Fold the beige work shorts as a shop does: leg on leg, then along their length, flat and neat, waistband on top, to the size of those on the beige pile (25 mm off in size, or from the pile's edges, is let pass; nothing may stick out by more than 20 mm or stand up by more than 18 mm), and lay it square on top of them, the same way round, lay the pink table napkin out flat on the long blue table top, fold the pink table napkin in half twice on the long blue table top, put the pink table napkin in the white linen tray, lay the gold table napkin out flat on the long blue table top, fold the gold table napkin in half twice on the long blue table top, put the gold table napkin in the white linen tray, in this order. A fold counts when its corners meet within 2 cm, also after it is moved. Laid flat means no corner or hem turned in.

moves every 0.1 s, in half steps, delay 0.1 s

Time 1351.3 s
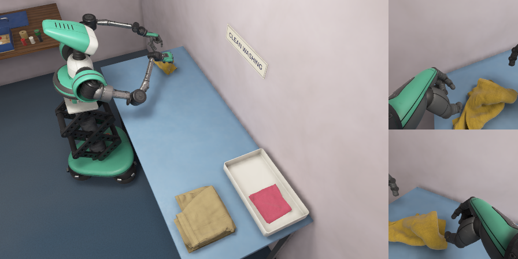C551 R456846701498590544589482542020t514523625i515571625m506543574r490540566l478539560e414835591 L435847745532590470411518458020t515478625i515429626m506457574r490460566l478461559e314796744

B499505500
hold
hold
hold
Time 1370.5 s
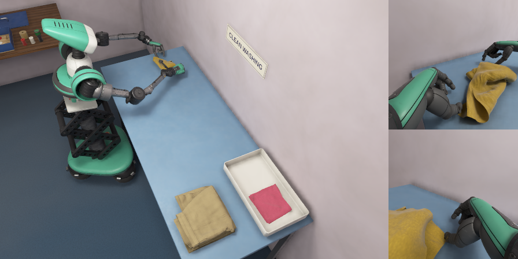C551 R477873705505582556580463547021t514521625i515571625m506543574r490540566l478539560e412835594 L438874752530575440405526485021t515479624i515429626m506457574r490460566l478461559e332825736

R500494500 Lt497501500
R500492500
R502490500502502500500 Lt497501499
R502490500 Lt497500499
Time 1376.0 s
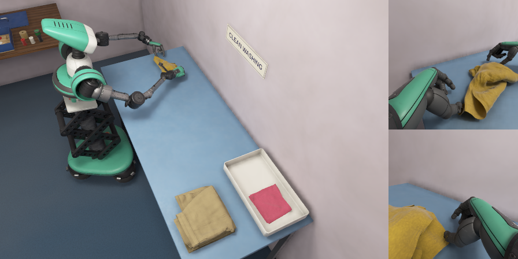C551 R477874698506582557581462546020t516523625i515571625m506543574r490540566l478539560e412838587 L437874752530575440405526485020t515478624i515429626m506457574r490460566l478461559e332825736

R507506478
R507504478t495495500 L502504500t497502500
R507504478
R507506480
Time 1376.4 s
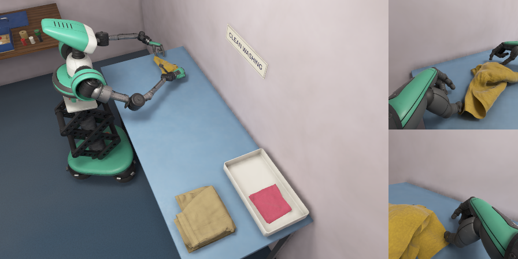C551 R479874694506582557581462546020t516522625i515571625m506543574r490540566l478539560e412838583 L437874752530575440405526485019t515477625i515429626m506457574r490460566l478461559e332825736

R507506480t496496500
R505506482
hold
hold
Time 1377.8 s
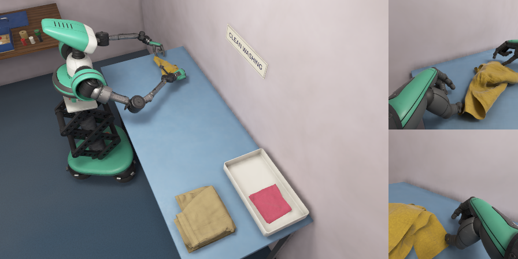C551 R480872689506582557581462546024t512519624i515571625m506543574r490540566l478539560e413838578 L438874752530575440405526485020t515478625i515429626m506457574r490460566l478461559e333825736

R496490500498500500500 Lt496501499
R492492501
R492494501496502498500
R490496501496504498500
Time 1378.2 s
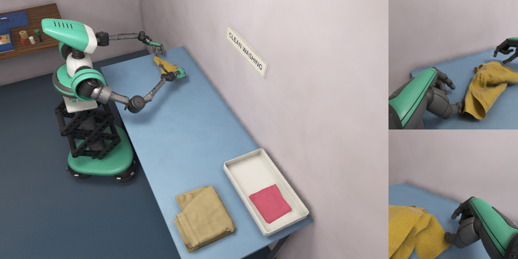C551 R479870689506582557581463546021t515522624i515571625m506543574r490540566l478539560e413837578 L438874752530575440405526485020t515478624i515429626m506457574r490460566l478461559e333825736

R488496501
R488500501496502500500
R488500501 Lt496500501
R488500501498502500500
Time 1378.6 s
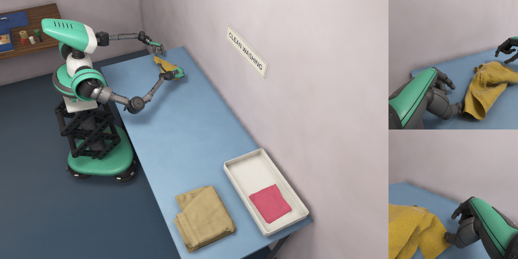C551 R477869689507583555581463545021t515522624i515571625m506543574r490540566l478539560e413839577 L438874752530575440405526485021t515478624i515429626m506457574r490460566l478461559e333825736

R488498501498502500500
R488500501498502500500
R490500501
R490500501498500500500
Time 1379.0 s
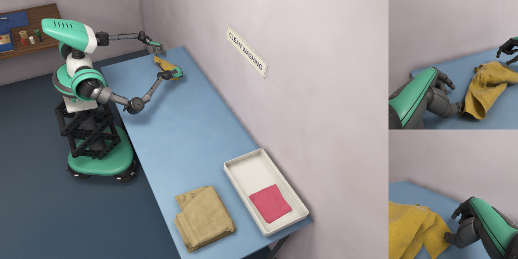C551 R474869689508584553582464545021t515522624i515571625m506543574r490540566l478539560e412840577 L438874752530575440405526485020t515478625i515429626m506457574r490460566l478461559e333825736

R490498501496502500500 L500504500
R488500501
R486500501498502498500
R488500501496502498500 Lt496501499
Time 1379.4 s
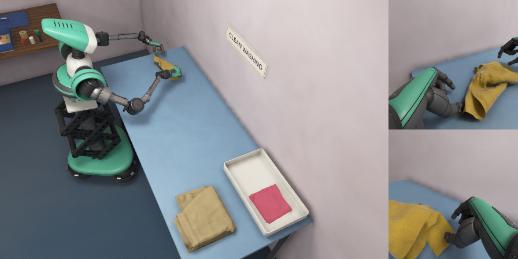C551 R471869689509585551582465545021t515522624i515571625m506543574r490540566l478539560e411841576 L438874752530575440405526485020t515478625i515429626m506457574r490460566l478461559e332825736

R488500501
R488500501496502500500
R488502501
R490502503498502500500
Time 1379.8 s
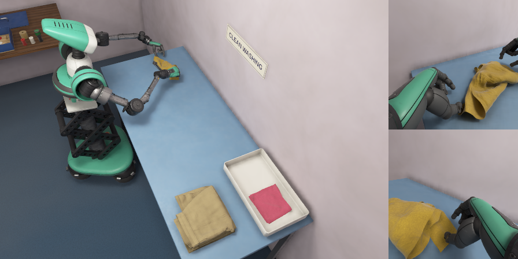C551 R469869689510587549583465544021t515522624i515571625m506543574r490540566l478539560e410842576 L438874752530575440405526485020t515478624i515429626m506457574r490460566l478461559e332825736

R494508500
R496510500
R496512500
R496512500 L500504500
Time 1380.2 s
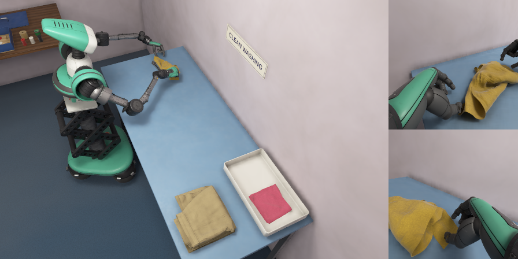C551 R467870689511587548583466544021t515522624i515571625m506543574r490540566l478539560e410843576 L438874752530575440405526485020t515478624i515429626m506457574r490460566l478461559e332825736

R498512500
R500510502 Lt497500501
R500510502
R500508500
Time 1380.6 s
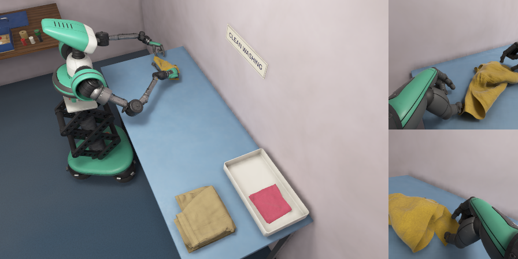C551 R467873689510587548583466544021t515522624i515571625m506543574r490540566l478539560e409844576 L438874752530575440405526485020t515478624i515429626m506457574r490460566l478461559e332825736

hold
hold
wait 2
R500502500 Lt497501499
Lt497502499
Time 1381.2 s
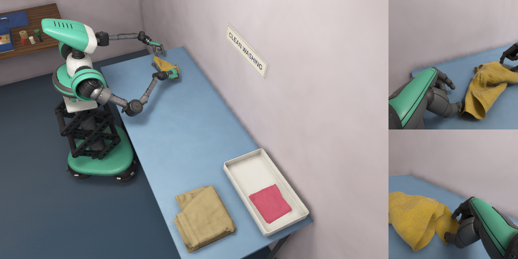C551 R467874689510587548583466544021t515522624i515571625m506543574r490540566l478539560e409844576 L437874752530575440405526485019t515477625i515429626m506457574r490460566l478461559e332825736

R502504500
R502504500
R500504502 L500502500
hold
L500504500
R500504500
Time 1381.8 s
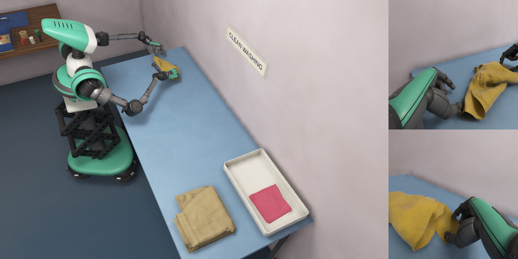C551 R467874689510587548583466544020t515522624i515571625m506543574r490540566l478539560e409844576 L438874752530575440405526485020t515477624i515429626m506457574r490460566l478461559e332825736

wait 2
R502504498
R505504490 Lt497501501
R509504483t499499500
R511502479t498499500
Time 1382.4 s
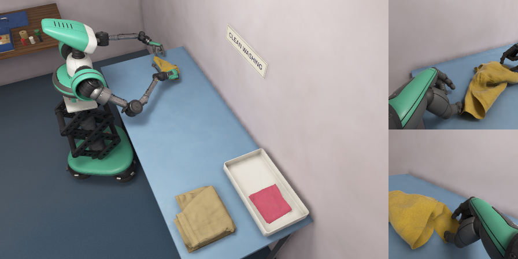C551 R467874688510587548583466544019t516523624i515571625m506543574r490540566l478539560e409844576 L437874752530575440405526485019t515477624i515429626m506457574r490460566l478461559e332826736

R511504479 Lt497502500
R511504481t497498500
R511502481
R511502479t496496501
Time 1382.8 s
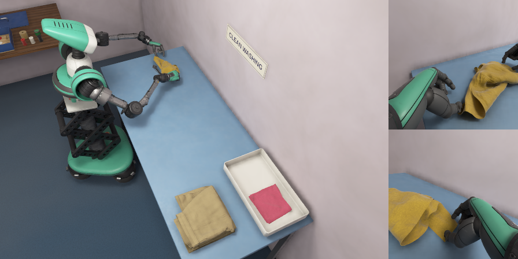C551 R469874684510587548583466544018t517524624i515571625m506543574r490540566l478539560e409844572 L437874752530575440405526485019t515477624i515429626m506457574r490460566l478461559e332825736

R511504479
R511504479 Lt497503500
R513504479t496496500
R511504481t496495500
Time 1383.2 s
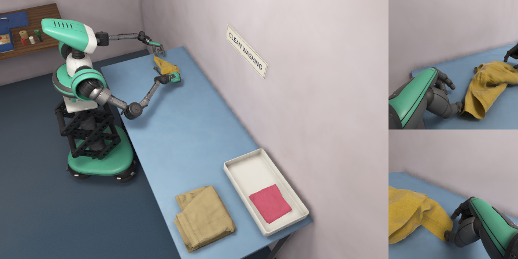C551 R471874679510587548583466544019t516524624i515571625m506543574r490540566l478539560e409843569 L437874752530575440405526485019t515477624i515429626m506457574r490460566l478461559e332826736

R511504479
R511504479
R511504479t496495500
R511504479
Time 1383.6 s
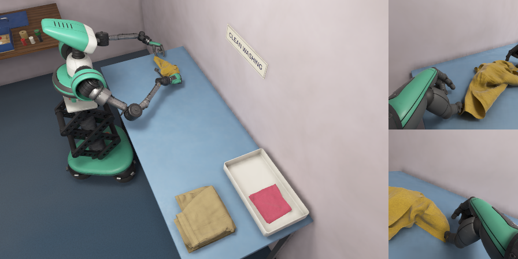C551 R473874675510587549583466544020t516523624i515571625m506543574r490540566l478539560e409843566 L437874752530575440405526485020t515477624i515429626m506457574r490460566l478461559e332826736

R511504479t496496501
R509504481t496496501
R511504479
R511504479
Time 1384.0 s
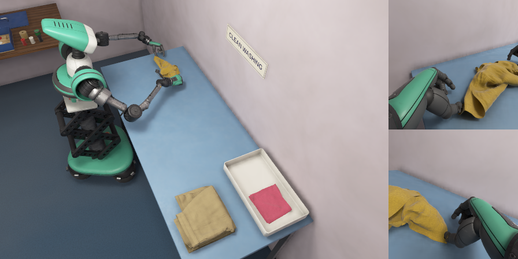C551 R475874671510587548583466544021t515522625i515571625m506543574r490540566l478539560e410842563 L437874752530575440405526485020t515477624i515429626m506457574r490460566l478461559e332826736

R511506479
R511506479t496497500
R509504481
hold
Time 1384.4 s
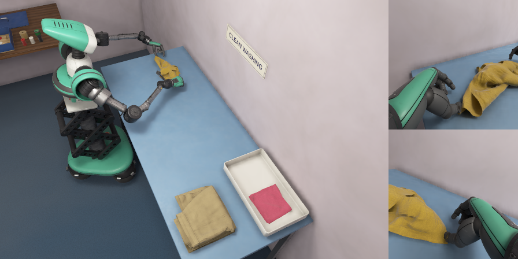C551 R477874667510587548583466544021t515522625i515571625m506543574r490540566l478539560e410841560 L437874752530575440405526485020t515477624i515429626m506457574r490460566l478461559e332826736

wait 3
Rt497498499 Lt497503501
R504504496
R507504490
R509504483
